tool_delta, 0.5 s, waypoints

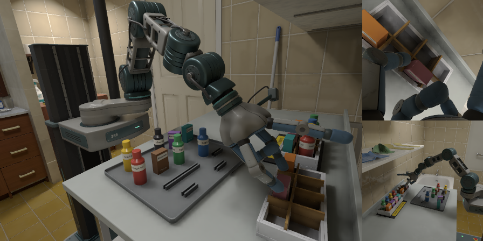R 182 228 334, 52 78 -35, -55 -1 -84, 58, tips 0 -39 158, 126 0 136, 0 38 158, 24 0 99. Base. Camera 315, -2 30 95, 100 6 0

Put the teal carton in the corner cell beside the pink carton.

R468450408515481467501t500499499i501500500m500500500r500500500 B500500500
